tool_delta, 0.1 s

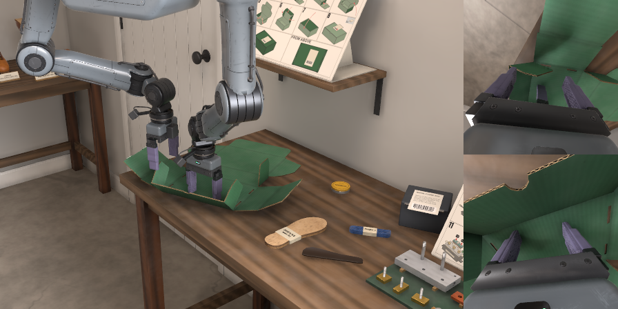R -84 835 1547, 0 100 0, -80 0 60, 84. L -204 747 1598, 0 100 1, 47 -1 88, 94. Base. Camera 850, 0 42 91, 100 0 0

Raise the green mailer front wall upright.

R500501506500500501500 L500520505500500500500
